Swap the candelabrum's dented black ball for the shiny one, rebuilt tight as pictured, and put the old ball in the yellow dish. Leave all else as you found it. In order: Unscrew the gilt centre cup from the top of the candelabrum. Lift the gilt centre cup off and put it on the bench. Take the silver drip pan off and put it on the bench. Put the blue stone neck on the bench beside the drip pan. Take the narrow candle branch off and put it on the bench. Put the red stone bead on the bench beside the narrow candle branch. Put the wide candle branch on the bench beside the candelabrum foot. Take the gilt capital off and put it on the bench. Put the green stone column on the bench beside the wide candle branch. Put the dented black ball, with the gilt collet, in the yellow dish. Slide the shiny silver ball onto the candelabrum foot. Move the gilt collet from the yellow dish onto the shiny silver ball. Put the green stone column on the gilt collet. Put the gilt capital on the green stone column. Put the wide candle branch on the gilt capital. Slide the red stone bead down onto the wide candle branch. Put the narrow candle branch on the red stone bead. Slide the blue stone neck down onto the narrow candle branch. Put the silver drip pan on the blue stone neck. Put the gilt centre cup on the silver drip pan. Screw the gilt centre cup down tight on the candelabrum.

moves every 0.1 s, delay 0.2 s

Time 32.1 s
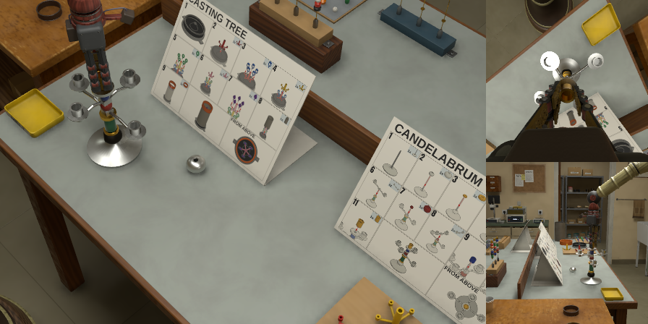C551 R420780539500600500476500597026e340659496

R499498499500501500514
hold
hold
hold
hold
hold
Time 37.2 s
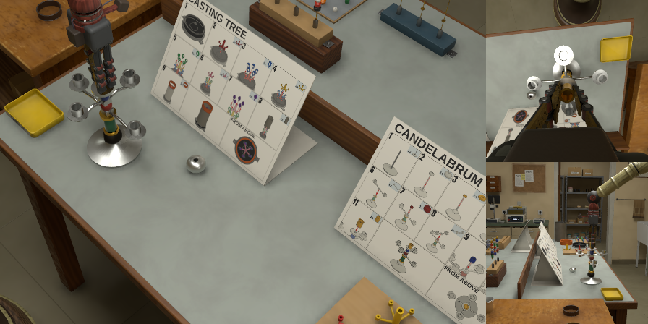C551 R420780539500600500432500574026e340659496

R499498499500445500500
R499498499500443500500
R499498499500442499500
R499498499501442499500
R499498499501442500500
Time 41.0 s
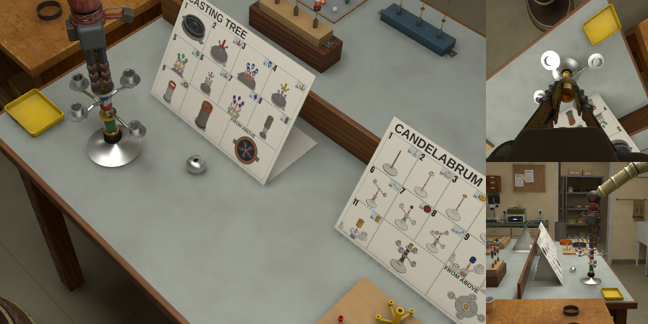C551 R420780539500600500476500597029e340659496

hold
hold
R499499499501504500500
R499499499501523500500
R499499499500544500500
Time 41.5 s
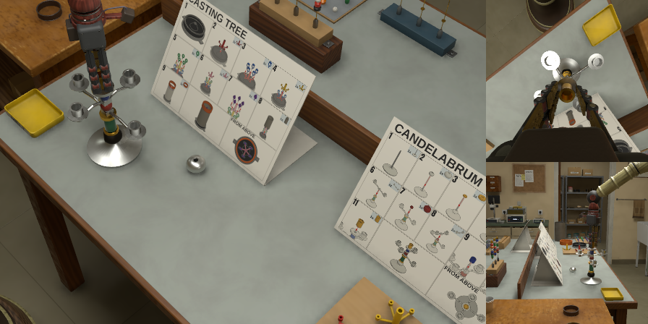C551 R420780539500600500478500598039e340659496

R499498499500555500500
R499498499500557501500
R500498499500558501500
R500499499500558500500
R499499499500558500500
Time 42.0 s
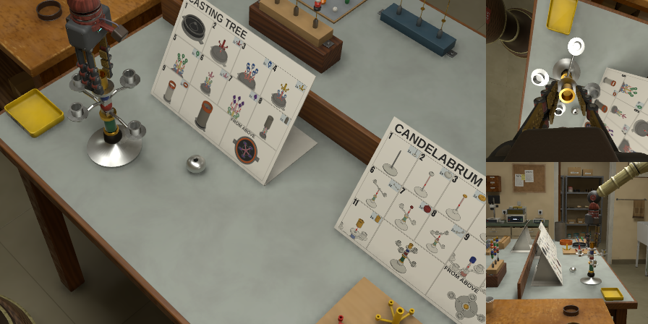C551 R420780539500600500564500577039e340659496

R498498499500558501500
R499498499500557501500
R500499499500557500500
R500499499500558500500
R499498499500558501500
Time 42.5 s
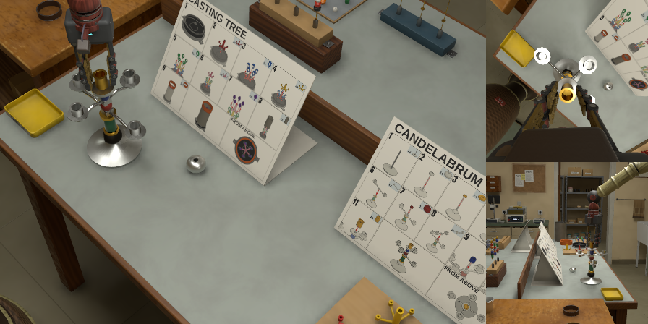C551 R420780539500600500599500485039e340659496

R499498499500558501500
R499499499500557500500
R499499499500557500500
R499498499500558501500
R499498499500558501500
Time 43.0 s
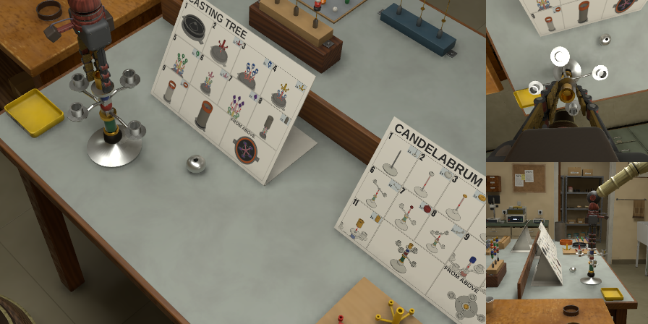C551 R420780539500600500537500407039e340659496

R500498499500557500500
R499498499500557500500
R499498499500558500500
R499499499500558500500
R500499500500558500500
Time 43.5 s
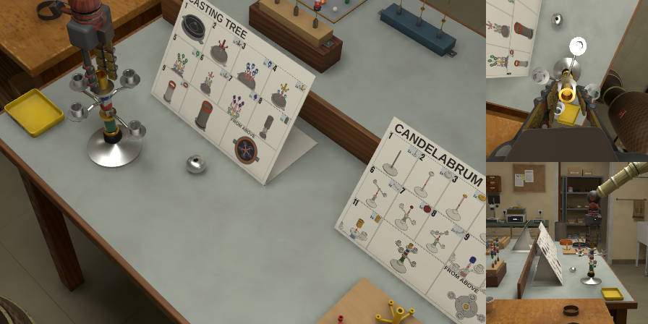C551 R420780539500600500439499421039e340659496

R499498500500557500500
R499498499501557500500
R499498499501558500500
R499499499500558501500
R499499499500558501500
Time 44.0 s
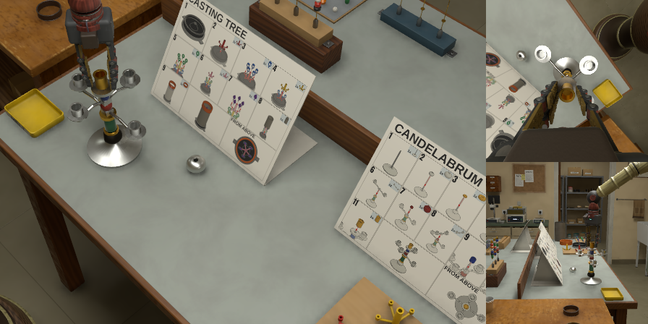C551 R420780539500600500401500512039e340659495

R500499499500554500500
R499498499500534500500
R499498499500513500500
hold
R499499499500500500473
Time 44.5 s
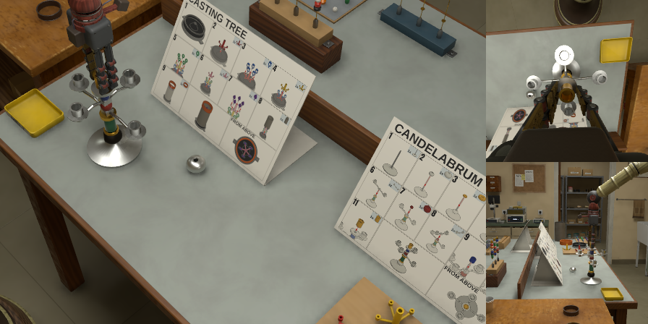C551 R420780539500600500433500575039e340659495

R499499499
hold
hold
hold
hold
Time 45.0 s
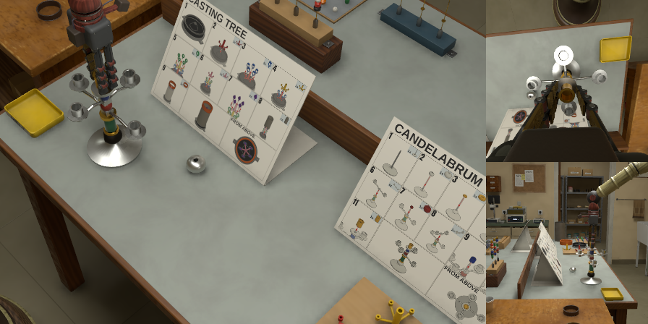C551 R420780539500600500434500575032e340659496

hold
hold
R499498499500496500500
R499498499500477499500
R499498499500456499500
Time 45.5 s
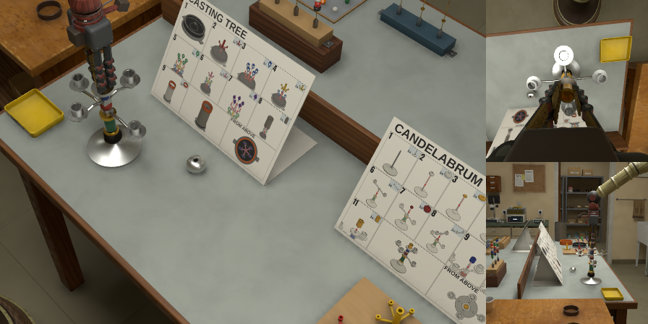C551 R420780539500600500432500573026e340659496

R499498499500445499500
R499498499500443499500
R499498499500442499500
R499498499500442499500
R499498499500442499500
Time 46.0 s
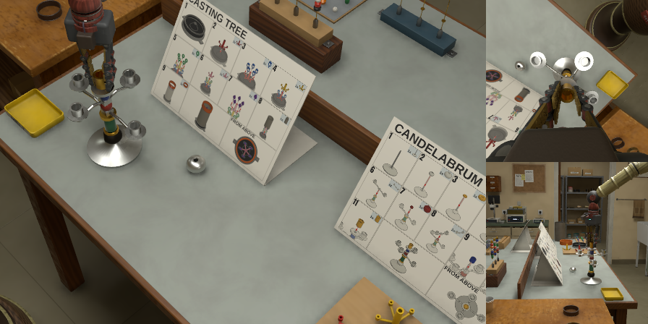C551 R420780539499600500400499491026e340659495

R499498500500442499500
R499498500501442499500
R499498500501443499500
R499498499501443499500
R499498500501442499500
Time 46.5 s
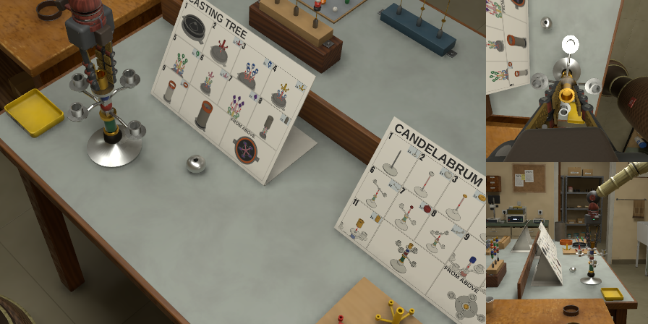C551 R420780539500600499457499410026e340659496

R499498500500442500500
R499498500500442500500
R499498500501442500500
R499498500501442499500
R499498500501443499500
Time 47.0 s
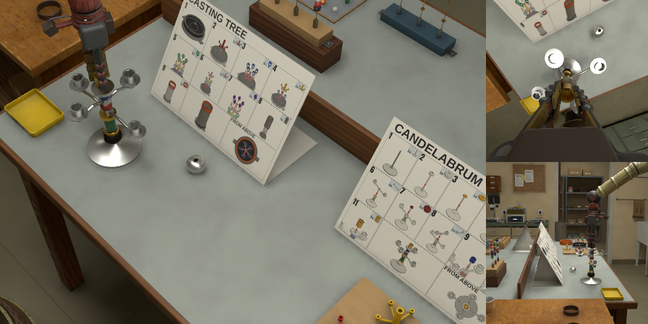C551 R420780539500600499556500417026e340660496

R499498500500443500500
R499498500500442500500
R499498500500442500500
R499498500500442499500
R499498500500442499500
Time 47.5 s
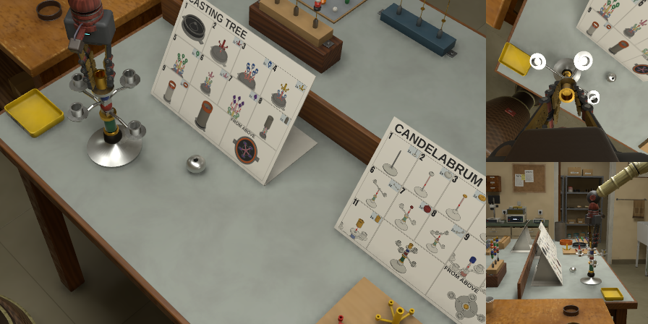C551 R420780539500600500600500505026e340660496

R499498500501442499500
R499498499501443500500
R499498499500443499500
R499498499500442499500
R499498499500442499500
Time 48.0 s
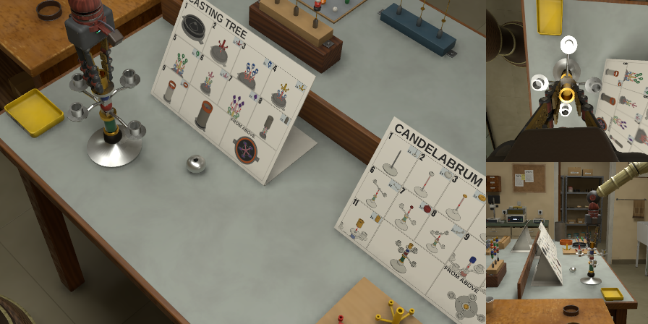C551 R420780539500600500547500588026e340660496

R499498499501446500500
R499498499501465500500
hold
hold
hold
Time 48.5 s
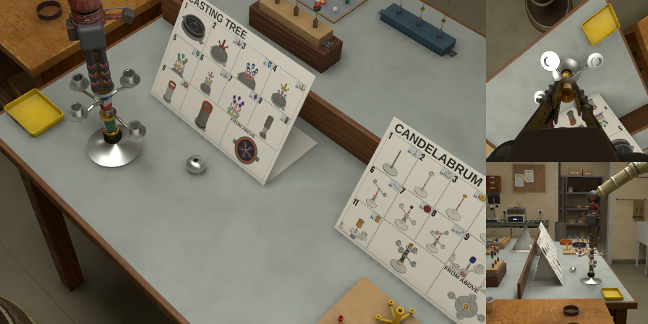C551 R420780539500600500476500597026e340660495

R499498499500500500514
Re506496503
hold
hold
hold
hold
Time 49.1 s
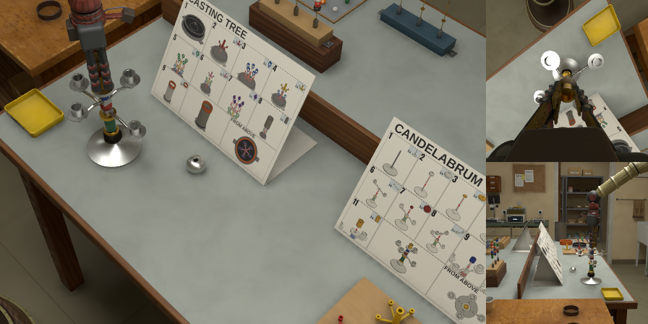C551 R420780539500600500476500597028e340659496

hold
hold
R499499499500512500500
R499499499500534500500
R499499499500551500500
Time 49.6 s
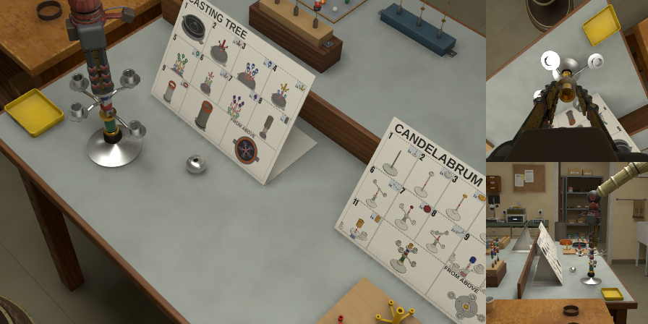C551 R420780539500600500482500598040e340659496

R499498499500557500500
R499498499500558500500
R499498500500558500500
R499499500500558500500
R499498499500557501500
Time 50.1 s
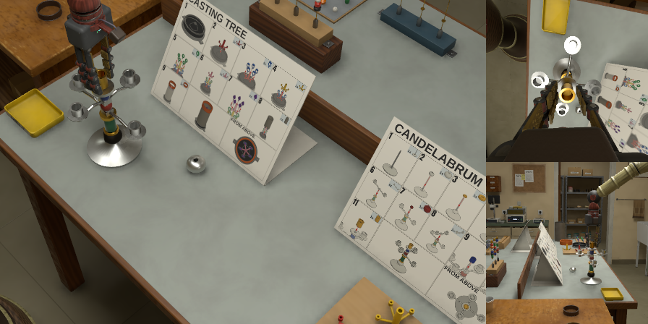C551 R420780539500600500572500570040e340659496

R499498499500557501500
R500498499500558500500
R500499499500558500500
R499499499500558500500
R499499499500557500500
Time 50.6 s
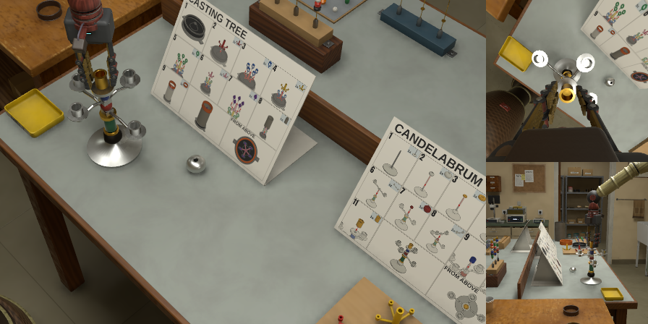C551 R420780539500600500597500474040e340659496

R499498499500557500500
R499498499501558501500
R499498499501558501500
R499499499500558501500
R500499499500557500500
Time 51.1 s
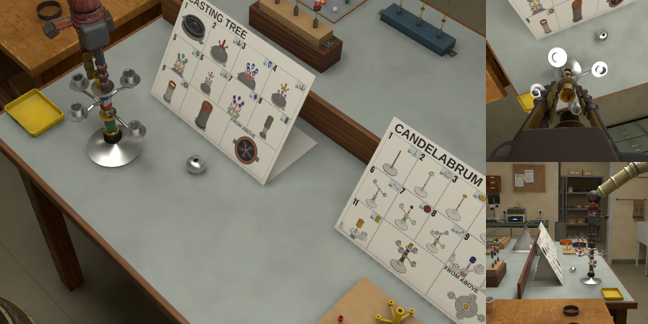C551 R420780539500600500527500404040e340659496

R500498499500557500500
R499498499500558500500
R499498499500558501500
R499499499500557501500
R499498499500557500500
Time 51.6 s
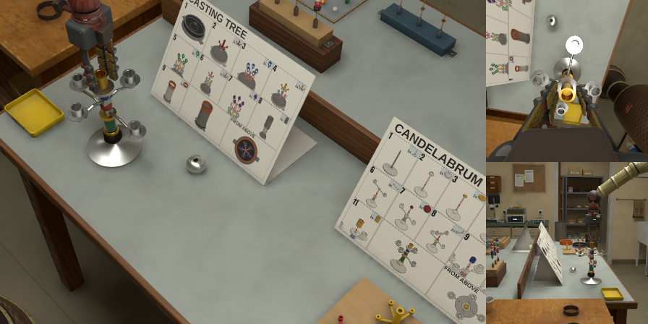C551 R420780539500600500431500428040e340659496

R499498499500558500500
R499498499500558500500
R499499499500558500500
R500499499500557500500
R499498499500557500500
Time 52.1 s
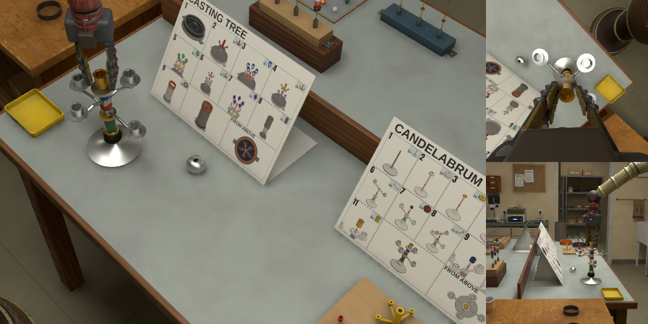C551 R420780539500600500403500522040e340659496

R499498499500545500500
R499499499500524500500
hold
hold
R499498500500499500473
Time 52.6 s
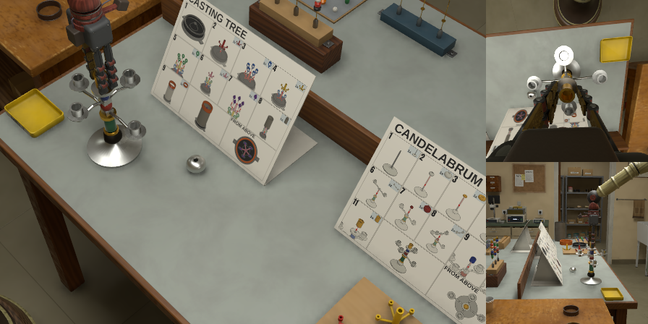C551 R420780539500600500434500575040e340659496

hold
R499498499
hold
hold
hold
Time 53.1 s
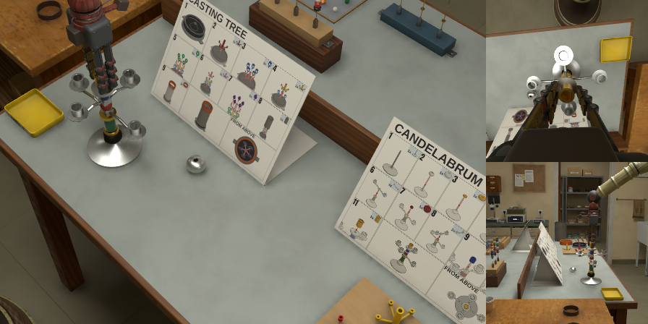C551 R420780539500600500433500575039e340659496

hold
hold
hold
hold
R499499500501488500500
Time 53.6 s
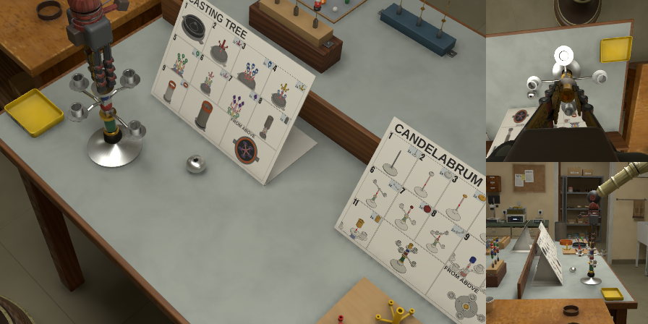C551 R420780539500600500433500575026e340659496

R499498500501466500500
R499498500500449500500
R499498500500443500500
R499498500501442499500
R499498500501442499500
